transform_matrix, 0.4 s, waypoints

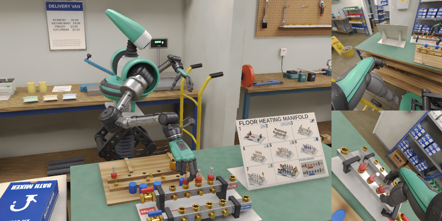R 70 -766 136, -1 1 -100, 27 -96 -1, 35, tips 15 22 124, 24 72 125, 6 72 125, -10 40 63, -21 39 57. L 336 22 263, -39 -38 -84, -66 75 -3, 96, tips 15 12 123, 21 -106 124, 4 -106 125, -13 -107 122, -28 -104 102. Base. Camera -313 -1709 724, 29 90 -31, 95 -30 1
right matrix: 0.962 0.273 -0.014 0.070 0.273 -0.962 0.005 -0.766 -0.012 -0.009 -1.000 0.136; gripper: 0.035; thumb: 0.015 0.022 0.124; index: 0.024 0.072 0.125; middle: 0.006 0.072 0.125; ring: -0.010 0.040 0.063; little: -0.021 0.039 0.057
left matrix: -0.643 -0.661 -0.386 0.336 -0.545 0.750 -0.376 0.022 0.538 -0.031 -0.843 0.263; gripper: 0.096; thumb: 0.015 0.012 0.123; index: 0.021 -0.106 0.124; middle: 0.004 -0.106 0.125; ring: -0.013 -0.107 0.122; little: -0.028 -0.104 0.102
base: 0.000 0.000 0.000

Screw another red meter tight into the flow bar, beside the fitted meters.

right matrix: 0.770 0.638 -0.003 0.072 0.638 -0.770 -0.005 -0.767 -0.005 0.001 -1.000 0.119; gripper: 0.034; thumb: 0.015 0.021 0.124; ring: -0.010 0.041 0.066; little: -0.021 0.039 0.059
left matrix: -0.644 -0.661 -0.386 0.336 -0.545 0.750 -0.375 0.021 0.537 -0.032 -0.843 0.263
